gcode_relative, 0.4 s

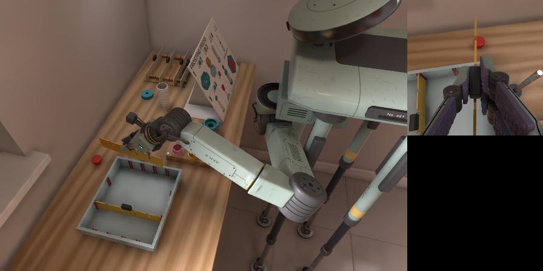R 660 236 201, 72 -12 -68, -17 -99 0, 11. Base. Camera 289 761 910, 16 -65 -74, -97 -24 0

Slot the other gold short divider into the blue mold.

G91 G1 X-16.6 Y34.0 Z-55.7 A0.1 B0.3 C7.5 S0.0
